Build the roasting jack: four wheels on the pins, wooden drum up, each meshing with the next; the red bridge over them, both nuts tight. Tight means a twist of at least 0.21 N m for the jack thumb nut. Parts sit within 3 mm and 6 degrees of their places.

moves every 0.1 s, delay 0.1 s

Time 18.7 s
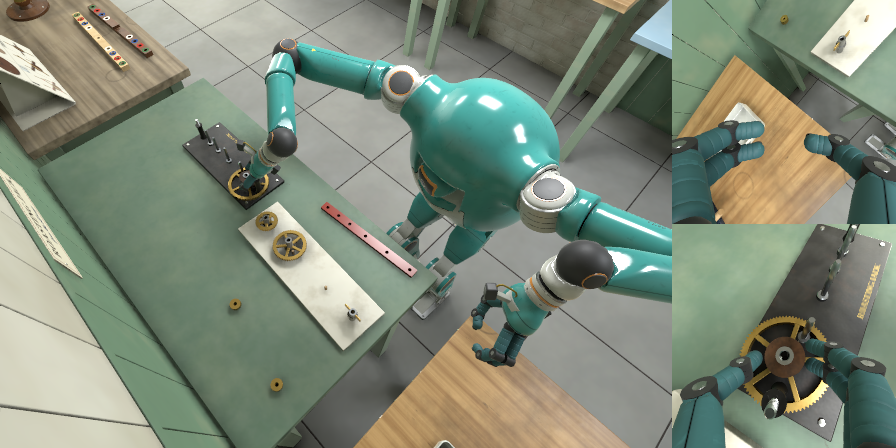C559 R436724425445581517529500596046t500468646i512531647m488531647e467672489 L566680298454585474512535593038t500528630i512473630m488473630e665649313

Rt500505500i500495500m500495500
Rt500506500i500495500m500495500
Rt500505500i500495500m500495500
Rt500501500i500499500m500495500
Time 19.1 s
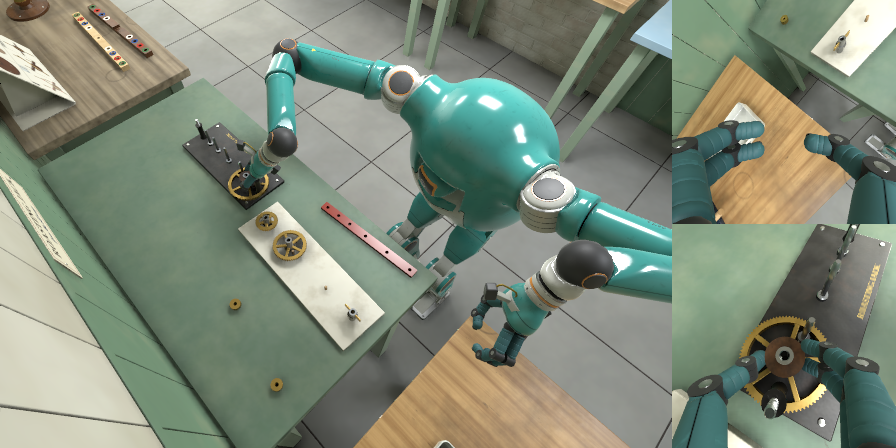C559 R436724425445582517529500596034t500474646i512525647m488525647e467672489 L566680298454585474512535593038t500528630i512473630m488473630e665649313

Rt500505498i500496499m500497499
Rt500510497i500493498m500494498
R500499500t500514495i500490497m500490497
R501492500i500490497
R501484500t500513496i500489497m500490497
R500477500
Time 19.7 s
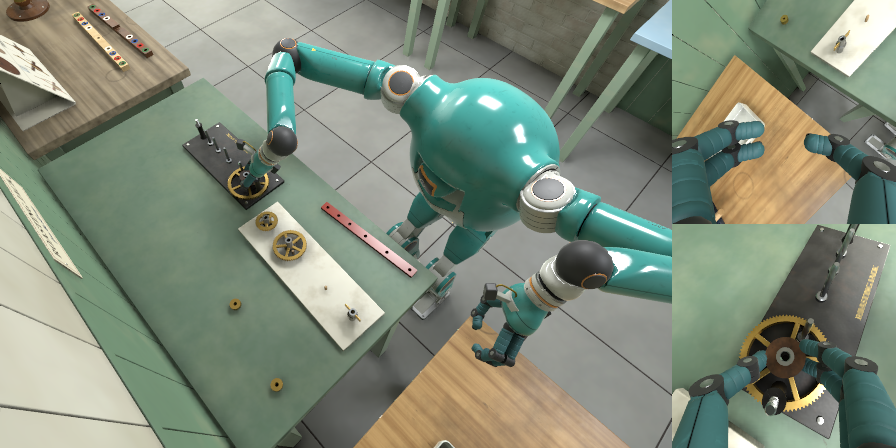C559 R436722425445582517529500596031t500476645i512524646m488524647e467672490 L566680298454585474512535593038t500528630i512473630m488473630e665649313

R500473500
R500472500
R500473500
R500473500e502487499
